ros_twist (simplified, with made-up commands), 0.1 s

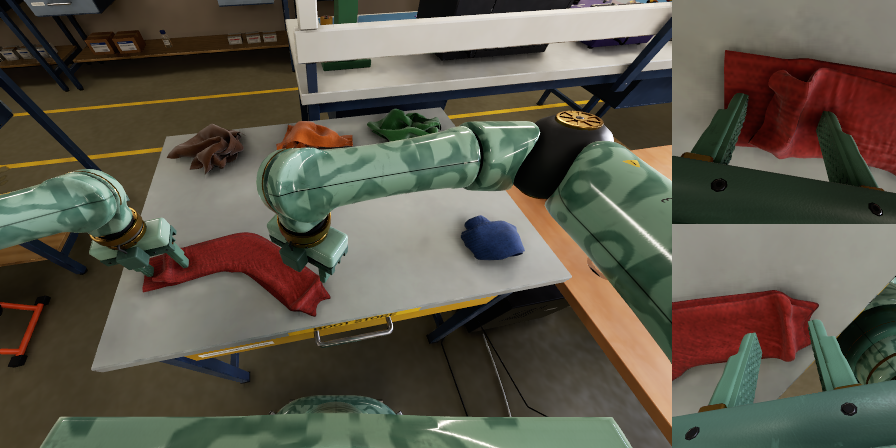R 367 41 883, -1 0 -100, -52 -86 1, 40. L 404 352 817, 1 0 -100, 28 -96 1, 58. Base. Head 0 54. Camera 166 0 1297, 58 0 -81, 0 -100 0

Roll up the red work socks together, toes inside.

right_twist: {linear: {x: 0.000, y: 0.000, z: 0.000}, angular: {x: 0.00, y: 0.00, z: 0.00}}
right_gripper: {position: 0.040}
left_twist: {linear: {x: 0.001, y: 0.000, z: -0.010}, angular: {x: 0.00, y: 0.00, z: 0.00}}
left_gripper: {position: 0.058}
cmd_vel: {linear: {x: 0.000, y: 0.000}, angular: {z: 0.00}}
head: {pan: 0.00, tilt: 0.00}
